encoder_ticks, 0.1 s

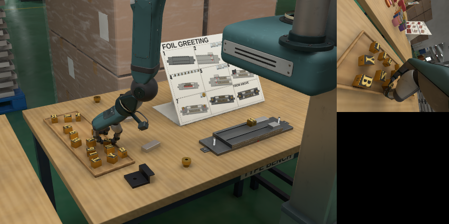R joints -38 79 98 -39 -35, 483 322 877, 35 -16 -92, 42 91 0, 13, tips 15 26 124, 15 64 126, 7 44 73. Torso joints 912. Base. Camera -449 706 1450, 76 -49 -43, -54 -84 1
1615,2942,3160,1605,1650,13,15,26,124,15,64,126,7,44,73,912,0,0,2048

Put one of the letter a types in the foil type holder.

1615,2929,3172,1606,1651,0,16,32,123,16,59,124,7,44,70,912,0,0,2048
